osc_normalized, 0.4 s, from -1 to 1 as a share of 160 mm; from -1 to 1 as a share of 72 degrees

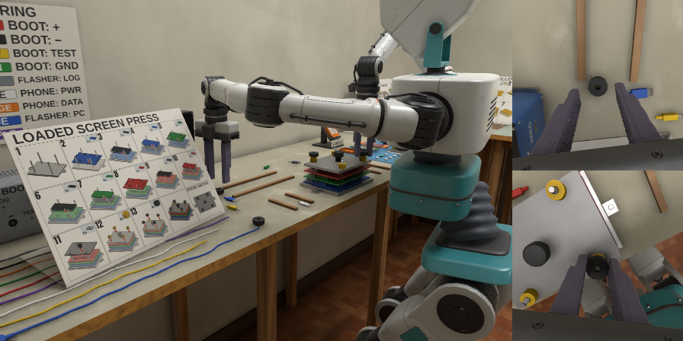R 264 -66 102, 0 0 -100, -73 -68 0, 28. L 577 264 54, 0 0 -100, -100 1 0, 47. Base. Camera -136 1072 390, 56 -78 -28, -82 -58 -1

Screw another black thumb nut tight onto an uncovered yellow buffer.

[0.001, -0.001, -0.003, -0.002, -0.001, 0.343, 0.41, 0.000, 0.000, 0.000, 0.000, 0.000, 0.000, 0.26, 0.000, 0.000, 0.000]
